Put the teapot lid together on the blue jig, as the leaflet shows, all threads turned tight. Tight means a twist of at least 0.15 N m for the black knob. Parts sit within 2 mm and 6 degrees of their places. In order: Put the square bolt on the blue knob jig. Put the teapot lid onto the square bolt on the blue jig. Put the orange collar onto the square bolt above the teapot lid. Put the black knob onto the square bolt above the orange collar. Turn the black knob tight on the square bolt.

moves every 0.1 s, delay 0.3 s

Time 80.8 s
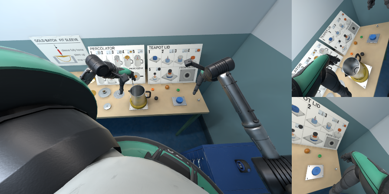C555 R571602342500600500551500586096t515488623i521606624m504606625r487607622l472604602e587579245 L474602342500600499449499414096t515512623i521394624m504394625r487393622l472396602e404584268 E531554

hold
Rm500498500
Ri498500500m500481499r500489501l500498501
Ri496500500m500456485r500458494l502476507
Ri495500500m502445462r502437467l506446496
Rm502460457r503450448l507439468
Ri498500500m502483470l505462455
Rl501490466
Rm500499494l500501484
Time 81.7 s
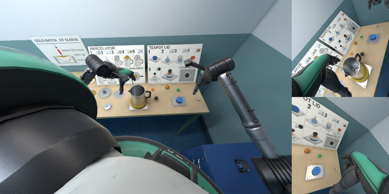C555 R571602342500600500551500586076t515488623i517605624m505552599r489549602l476561605e587579245 L474602342500600499449499414096t515512623i521394624m504394625r487393622l472396602e404584268 E531554

Ri500499500m500500495r500501495
R505503502500501500500t500506501i500494501l500501497
R514509505501502499500t500511501i500489501
R524516509502502499500t500512501i500486498
R533523512502503499500t500510499i500486492
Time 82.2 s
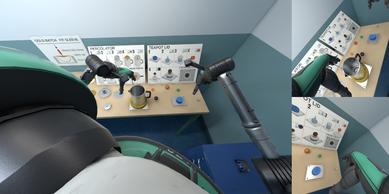C555 R572602342500600499552500586069t515489623i516603624m506543575r490540567l478539560e587579245 L474602342500600499449499414096t515512623i521394624m504394625r487393622l472396602e404584268 E531554

R536528513502503499500t500510493i500487484
R535531512502503499500t500513486i501489486
R532534511502503499500t500511484i501490491
R528537511503503499500t501510489i501490498
R524541510503503499500t501511495i501490500
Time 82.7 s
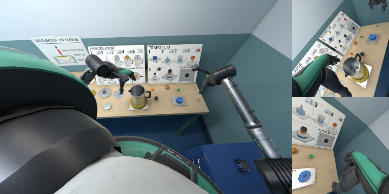C555 R587613348502600502555497583040t515507621i516580613m506543574r490540566l478539560e588579243 L474602342500600499449499414096t515512623i521394624m504394625r487393622l472396602e404584268 E531554

R520544507502503498500t501510498i500495500
R514541505502503498500t501510499i501494499
R508535503503503499500t501507500
R503526502503503499500t500499500i500498499
R501519500t500502498i501491497m500500498r500500498l501500498
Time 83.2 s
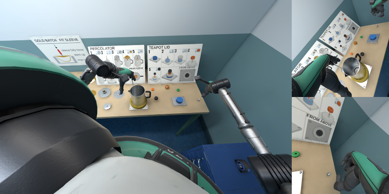C555 R601635353504600504560494580016t517524607i517568608m506543574r490540566l478539560e585580245 L474602342500600499449499414096t515512623i521394624m504394625r487393622l472396602e404584268 E531554

R499512500501501499500t500500499i500499501m500501500r500500499l501500500
R500507500501501499500t500502500i500501501m500500501r500500501
Rt501507498i501496498m500500499r500500499l500500499
Rt500501501i499501500m500500501r500500501l500499500
Ri499502501
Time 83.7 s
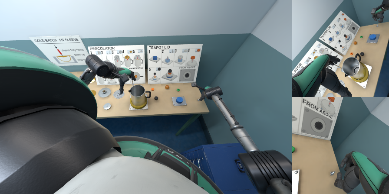C555 R602646353506600507563491577009t517529605i518561607m506544573r490540565l479539559e581581248 L474602342500600499449499414096t515512623i521394624m504394625r487393622l472396602e404584268 E531554

Rr500500501l500500501
hold
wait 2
R500511500
R500522501
R500523501
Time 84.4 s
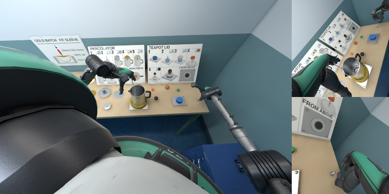C555 R602647353506600507563490577009t517530607i518564608m506544575r490540566l479539560e580582248 L474602342500600499449499414096t515512623i521394624m504394625r487393622l472396602e404584268 E531554

R500518501
R500512501
R500507500
hold
R500501500
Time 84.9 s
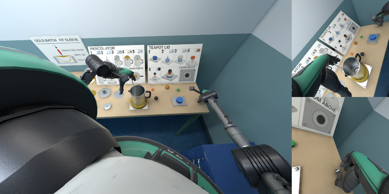C555 R602656354506600507563491577009t517530607i518564608m506544575r490540566l479539560e576581251 L474602342500600499449499414096t515512623i521394624m504394625r487393622l472396602e404584268 E531554

hold
hold
Rt500503500i500497500
Rt500505500i500495500
Ri500495500
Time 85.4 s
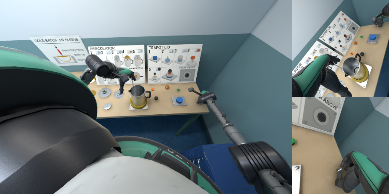C555 R602658354506600507563490577009t517530607i518564608m506544575r490540566l479539560e575580253 L474602342500600499449499414096t515512623i521394624m504394625r487393622l472396602e404584268 E531554

Ri501495500
Ri501495500
Rt500501500i501494500
Rt500502500i500494500
Rt500503500i500496499
Rt500500499i500498498m500500499
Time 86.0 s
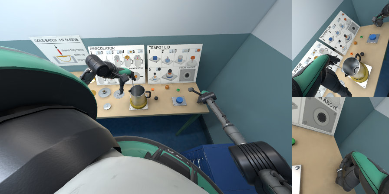C555 R602658354506600507563490577000t517535607i519557608m506544575r490540566l479539560e575580253 L474602342500600499449499414096t515512623i521394624m504394625r487393622l472396602e404584268 E531554

Rt501501498i501498498m500500497r500500497l500500498
hold
Rt501504499i501497499m500500497r500500497l501500497
Rm500500497r500500497
Rt500503499m500500497l501501498
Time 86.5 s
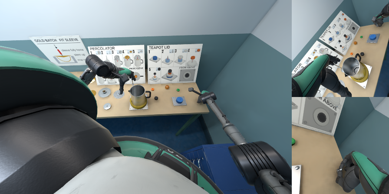C555 R602658354506600507563490577000t517535606i519553608m506544573r490540566l479539559e575580253 L474602342500600499449499414096t515512623i521394624m504394625r487393622l472396602e404584268 E531554

Rm500500497r500501498l500501498
hold
hold
R500496500
R499491500
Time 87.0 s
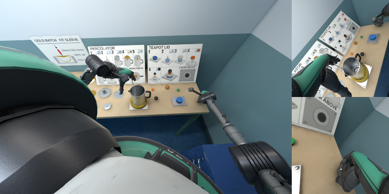C555 R602658354506600507563490577000t518536606i520553608m506544568r490540561l479540555e575580253 L474602342500600499449499414096t515512623i521394624m504394625r487393622l472396602e404584268 E531554

R497485499e510502491
R491479499500499500500
R477476498500497500500
R464475497500497500500
R456478497500498500500
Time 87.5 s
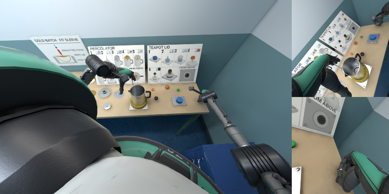C555 R602654354506600508563490577000t518536606i520553608m506544567r490541561l479540555e577581250 L474602342500600499449499414096t515512623i521394624m504394625r487393622l472396602e404584268 E531554

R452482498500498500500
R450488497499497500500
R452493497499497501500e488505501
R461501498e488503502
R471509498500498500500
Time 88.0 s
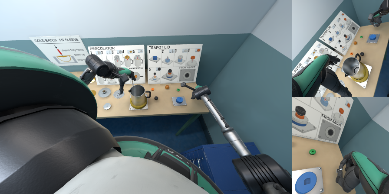C555 R583642353506599509559489580000t518536606i520553608m506544567r490541561l479540555e577586245 L474602342500600499449499414096t515512623i521394624m504394625r487393622l472396602e404584268 E531554

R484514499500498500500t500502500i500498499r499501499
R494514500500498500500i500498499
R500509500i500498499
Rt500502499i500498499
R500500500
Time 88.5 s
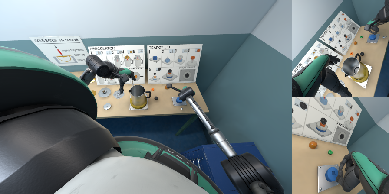C555 R564644351506599508556490582000t518538605i520551607m506544567r490541560l479540555e571588245 L474602342500600499449499414096t515512623i521394624m504394625r487393622l472396602e404584268 E531554

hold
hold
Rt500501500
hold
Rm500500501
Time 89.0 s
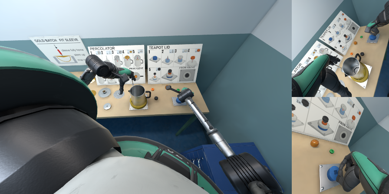C555 R564646351506599508555490583000t518539606i519550607m506544567r490542560l479540555e570588245 L474602342500600499449499414096t515512623i521394624m504394625r487393622l472396602e404584268 E531554

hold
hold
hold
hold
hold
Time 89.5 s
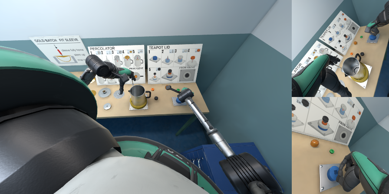C555 R564646351506599508555490583000t517538606i519550607m506544568r490542560l479540555e570588245 L474602342500600499449499414096t515512623i521394624m504394625r487393622l472396602e404584268 E531554

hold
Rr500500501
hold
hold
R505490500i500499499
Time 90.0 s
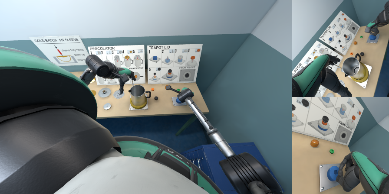C555 R564646351506599508555490583000t517538606i519550607m506544568r490542560l479540555e570588245 L474602342500600499449499414096t515512623i521394624m504394625r487393622l472396602e404584268 E531554

R511480500t500498500i499503500m500500502r500499501l500500502
R515474500t500494501i499510501r500498503l501498503
R515474501t500491501i498513501m500500502r500498504
R511479501m500500502l500499503
R507486500t500496500i499505500m500500502r500500502
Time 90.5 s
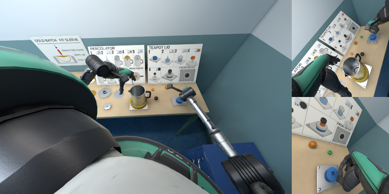C555 R567641351506599508555490583000t517537606i519552607m506543569r490541562l478540556e574587244 L474602342500600499449499414096t515512623i521394624m504394625r487393622l472396602e404584268 E531554

R504493500m500500502
R502497500m500500502r500501501
Rm500500502
Rm500500502
hold
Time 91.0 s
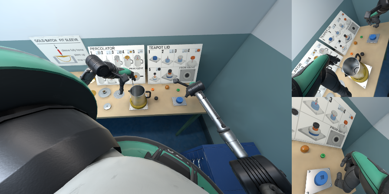C555 R571633352505599508555490583010t517529607i517564608m506543572r490540566l478538559e576586244 L474602342500600499449499414096t515512623i521394624m504394625r487393622l472396602e404584268 E531554

hold
R499499500e508494503
Re519485506
Re524479508
R501500500e523476510
Re521475511
